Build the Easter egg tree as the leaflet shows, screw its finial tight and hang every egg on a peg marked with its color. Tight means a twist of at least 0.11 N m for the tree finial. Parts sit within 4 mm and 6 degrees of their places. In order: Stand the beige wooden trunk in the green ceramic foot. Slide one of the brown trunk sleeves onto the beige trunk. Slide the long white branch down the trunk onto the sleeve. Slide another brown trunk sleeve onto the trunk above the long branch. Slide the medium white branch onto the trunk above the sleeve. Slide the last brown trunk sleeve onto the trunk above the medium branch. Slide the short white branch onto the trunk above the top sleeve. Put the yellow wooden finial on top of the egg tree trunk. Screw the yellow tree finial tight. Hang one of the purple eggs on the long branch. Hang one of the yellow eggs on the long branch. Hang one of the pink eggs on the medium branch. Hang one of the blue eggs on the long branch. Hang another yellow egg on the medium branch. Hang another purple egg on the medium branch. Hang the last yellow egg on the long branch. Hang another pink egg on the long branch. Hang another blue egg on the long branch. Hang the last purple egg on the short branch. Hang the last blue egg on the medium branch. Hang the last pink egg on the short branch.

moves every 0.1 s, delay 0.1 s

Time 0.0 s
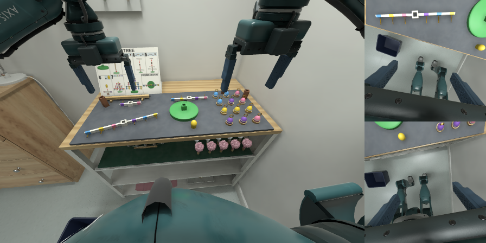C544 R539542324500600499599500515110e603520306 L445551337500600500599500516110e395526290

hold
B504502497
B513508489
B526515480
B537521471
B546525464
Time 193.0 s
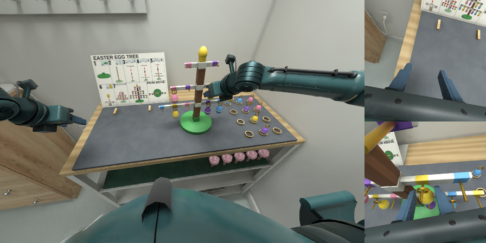C544 R528576372474567570593500536038e610534302 L397584333491582556599500516056e365546238

R506498474e511497487
R512499469
R518503472500501500500
R526510479501502500500
R534515485501503500500
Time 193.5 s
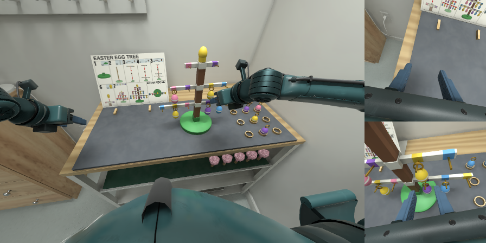C544 R535576359474566570594500535038e617535294 L397584333491582556599500515056e365546238

R541519489501504500500
R546522490502504500500
R548523491502504501500
R549523491502504501512
R548522491502504500500
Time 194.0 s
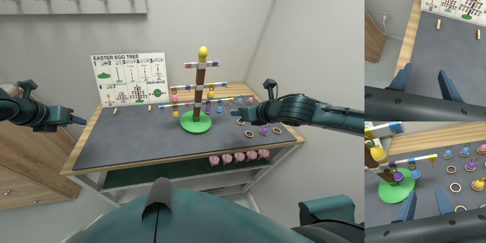C544 R559587353479564574596500528038e629542271 L397584333491582556599500515056e365546238

R548522490502504500500
R548522491502504501500e502505456
R548522491502505501500
R547522491502505501500
R546522491502504500500
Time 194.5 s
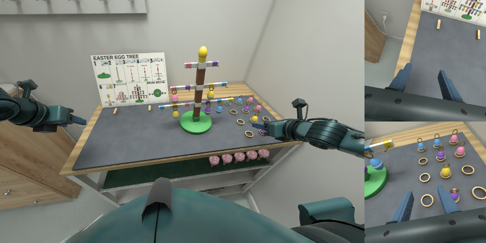C544 R585599348484560578598500520050e633545247 L397584333491582556599500516056e365546238

R537517492501503500500
R527512494501502500500
R515507497
R505502499500501500500
hold
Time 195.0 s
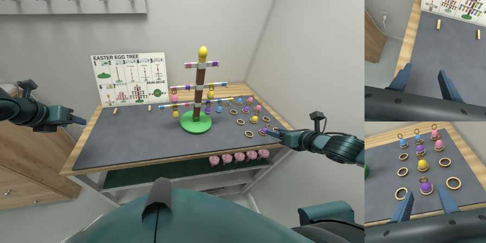C544 R600606345487559580599500516050e632544238 L397584333491582556599500516056e365546238

hold
R498506508
R496512515
R496514518500501500500
R498514517
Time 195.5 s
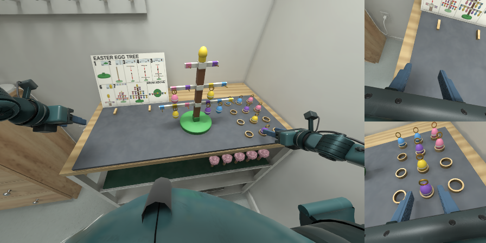C544 R599610349488559580599500515050e633545242 L397584333491582556599500516056e365546238

R498512515
R498511512
R499506507
hold
hold
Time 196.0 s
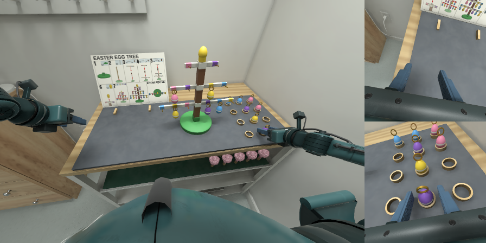C544 R598615356488559580599500515050e633547252 L397584333491582556599500516056e365546238

R500500499500500500460
R500501500500500500460
R500501500500500500460
R500500500500500500464
hold
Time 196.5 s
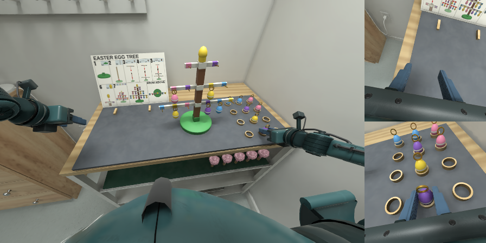C544 R598615356488559580599500515029e633547252 L397584333491582556599500516056e365546238

hold
R499498500
R499487500
R497477500
R491474500
R483475500
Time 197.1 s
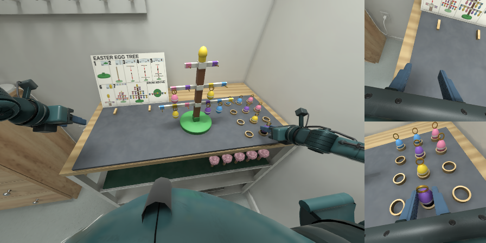C544 R598610356488559580599500515029e633546250 L397584333491582556599500516056e365546238

R472479501
R463482501500499500500
R456483502
R453484502
R452483502500499500500
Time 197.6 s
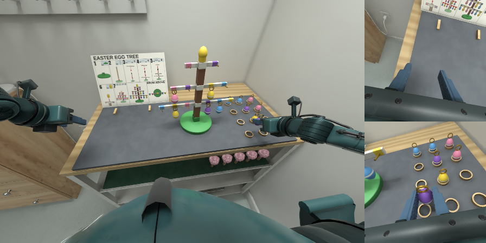C544 R581599356488559580599500515029e632545256 L397584333491582556599500516056e365546238

R452483501
R452483501
R451483501500499500500
R451484501
R452484501500499500500
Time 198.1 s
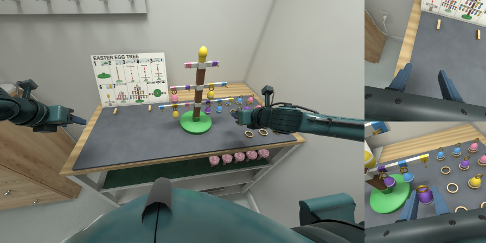C544 R555589356487559580599500517029e627541278 L397584333491582556599500516056e365546238

R452483502e470485548
R452483502
R452483502500499500500
R452483501
R453483501501499500500e456486534
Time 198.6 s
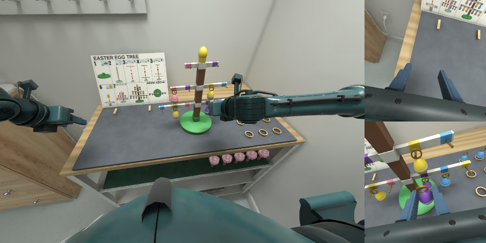C544 R528581357486559579598500518029e609535303 L397584333491582556599500516056e365546238

R455484501e456486529
R463487501e463490521
R473490501e474493513
R487495501
R496498500
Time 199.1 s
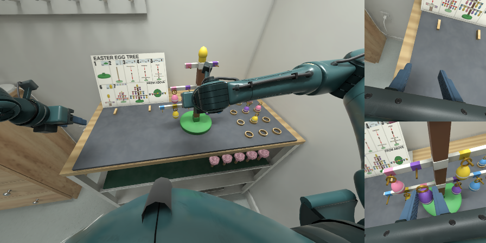C544 R507573357485559580598500518029e589529317 L397584333491582556599500516056e365546238

hold
hold
R499503509
R498505518
R497505520
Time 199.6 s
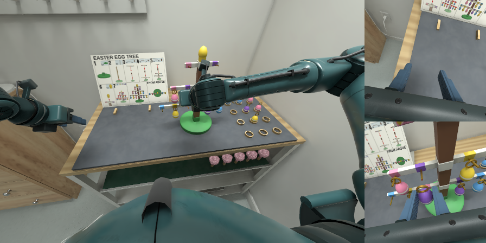C544 R505572359485558580598500518029e588529318 L397584334491582556599500516056e365546238

R497504517
R498504513
R499505509
R499504505
R499502502500500500510
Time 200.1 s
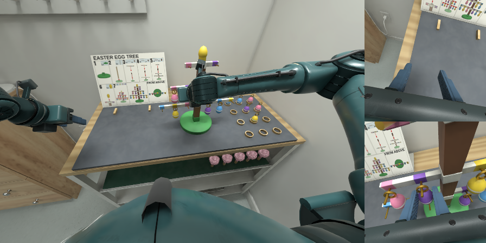C544 R504575367485559580598500519029e586531318 L397584333491582556599500516056e365546238

hold
hold
hold
hold
R500499500
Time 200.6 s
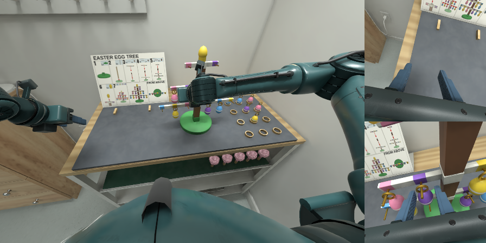C544 R504576368485559580598500519039e586531319 L397584333491582556599500516056e365546238

hold
hold
hold
R503499487e503495498
R506498475
R511499472
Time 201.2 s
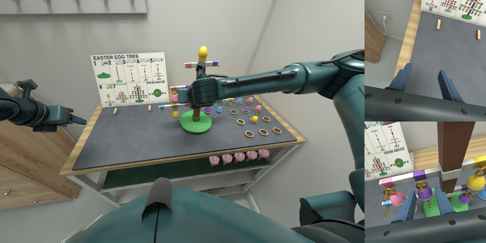C544 R505575364485559580598500519039e587531318 L397584333491582556599500516056e365547238

R516502476499500500500
R523506485
R530509495499500500500e527505483
R538514501498500500500e535507476
R545516505498500500500e541509468
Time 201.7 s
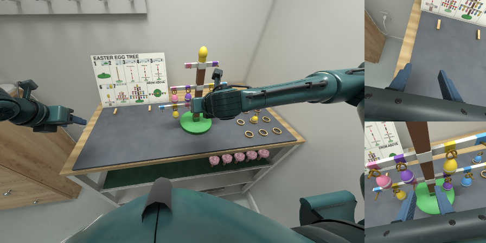C544 R517578356485560579598500519039e597532313 L397584333491582556599500515056e365547238

R549518506498501499500
R549517506
R549517506498500500500
R550518507498501500512
R549518506498501500500
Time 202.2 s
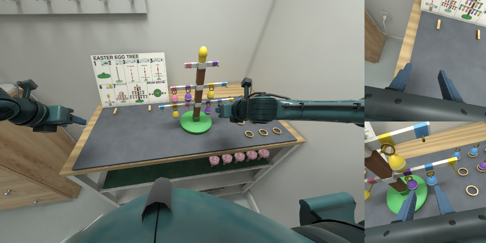C544 R544588359486562577598500518039e619538293 L397584333491582556599500515056e365546238

R548517506
R549517506498500500500
R550517507
R550518507498501499500
R549518506
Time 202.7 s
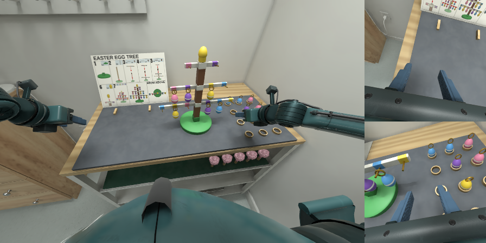C544 R571597363486565575598500517051e629543272 L397584333491582556599500515056e365546238

R548517506499501500500
R547516506498501500500
R539513505
R528509504
R514505502
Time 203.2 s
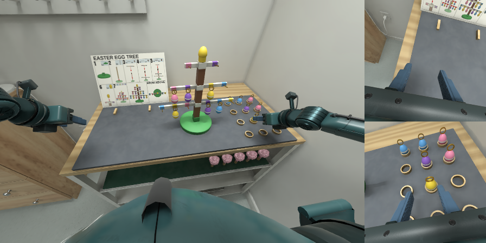C544 R595606366488567573599500516051e632544262 L397584333491582556599500516056e365546238

hold
hold
R500500500
R500501501
R498506507500501500500
R497512513
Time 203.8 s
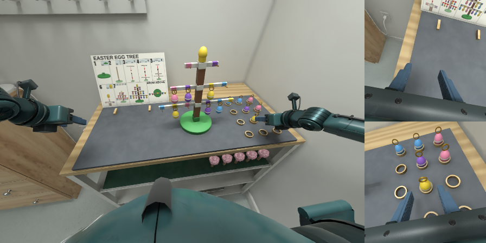C544 R597607367488567573599500516051e632544262 L397584334491582556599500516056e365546238

R497515517500501500500
R497516517
R498514515500501500500e494499522
R499511512e494498518 Le500504501
R499505507
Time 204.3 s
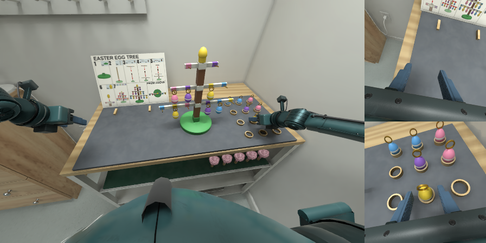C544 R595615375489567573599500514051e629545273 L397584333491582556599500516056e365547238

hold
R500500500
R500500500500500500460
R500500500500500500460
R500500500500500500460
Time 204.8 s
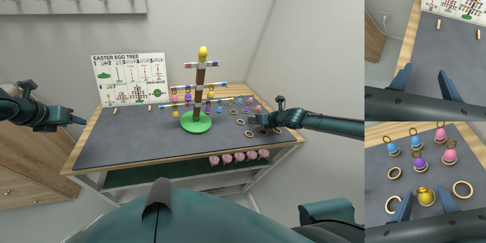C544 R595616377489567574599500514046e628544276 L397584333491582556599500516056e365547238

R500500500500500500460
hold
hold
R500498500
R500488500
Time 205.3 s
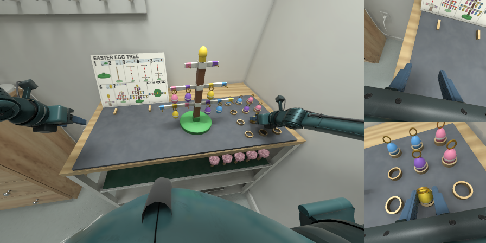C544 R595616377489567574599500514029e628544276 L397584333491582556599500516056e365547238

R498477499
R493474498
R486477496500499500500
R477482495
R468486493500499500500
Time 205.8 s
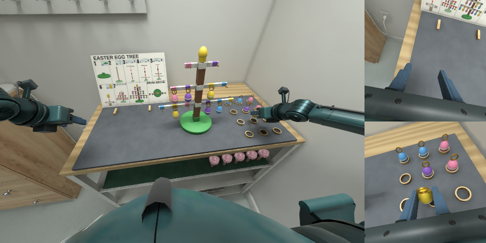C544 R591604375489567574599500515029e629543272 L397584333491582556599500516056e365547238

R460487491500498500500
R456488489
R454487489500498500500
R457488490500498500500
R464490492500498500500e492494517
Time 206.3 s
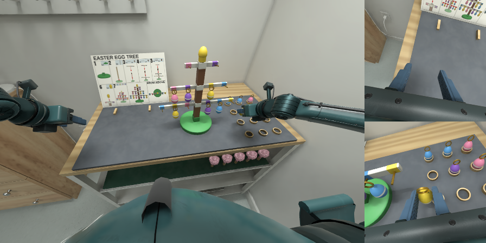C544 R568597370487567573598500518029e627542277 L397584333491582556599500516056e365547238

R474492494e493493514
R487496497
R496499499
hold
hold
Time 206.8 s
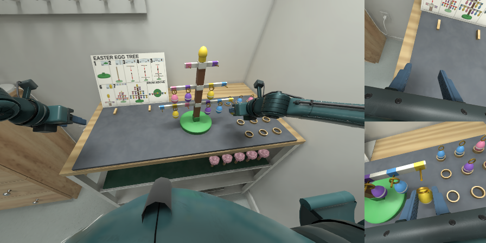C544 R559594368486567573598500519029e624540283 L397584333491582556599500516056e365547238

R499503509
R498505517
R497505519
R497505516
R497505512
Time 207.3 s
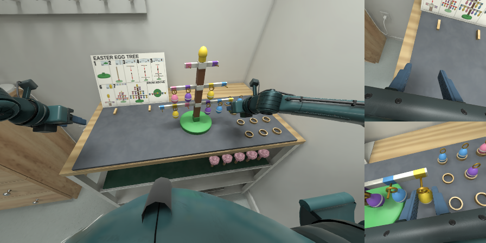C544 R558596374486567573598500519029e622540288 L397584333491582556599500516056e365547238

R498505509500500500500
R499503505
R500501502500500500510
R500500500
hold
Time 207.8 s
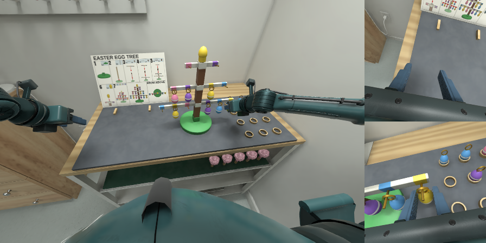C544 R557598377486567573598500519035e620540291 L397584333491582556599500516056e365547238

hold
hold
hold
R502499492
R503498483
R504497477
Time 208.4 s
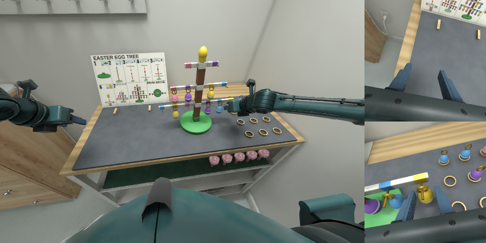C544 R557598376486567573598500519039e621540290 L397584333491582556599500516056e365547238

R505497474
R504498477
R503499484
R502500493
R500500498
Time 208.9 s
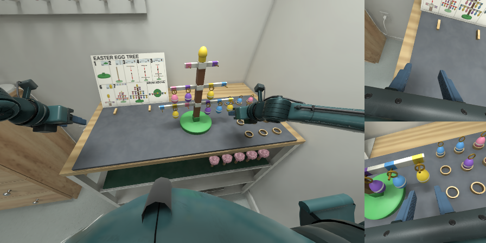C544 R560597364486567573598500519039e626541281 L397584334491582556599500516056e365547238

hold
hold
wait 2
Re501506498 Le500500499
Re501511497 Le500500499
Re500512497
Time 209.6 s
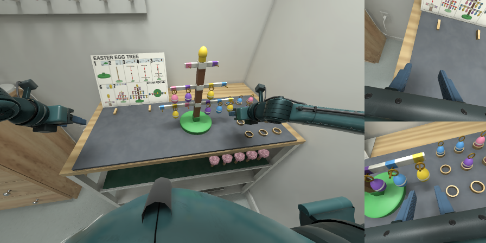C544 R559597364486567573598500519039e626542280 L397584333491582556599500516056e365547238

hold
Re500509497
Re500512497
hold
Re500509498
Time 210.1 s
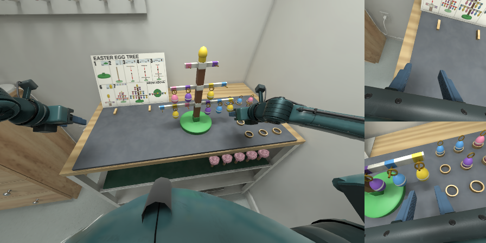C544 R560597364486567573598500519039e626548279 L397584334491582556599500516056e365548238

Re500512497
Re500512497
Re499511498
Re500511497
Re499513497
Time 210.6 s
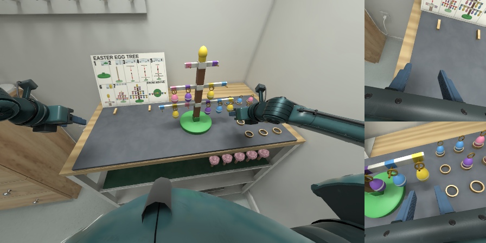C544 R560596364486567573598500519039e626554278 L397584333491582556599500516056e365548238

Re498515497
Re498517496
Re497518496
Re496520496
R500500500500500500500e495522496
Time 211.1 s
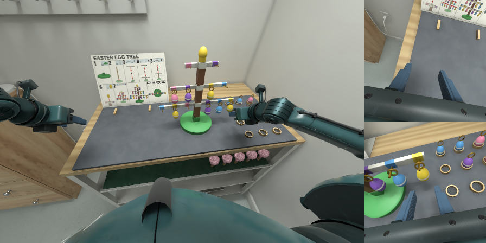C544 R560597364486567573598500519039e625562276 L397584334491582556599500516056e365548238

Re493524496
Re490528495
Re487532495
Re489524497
hold
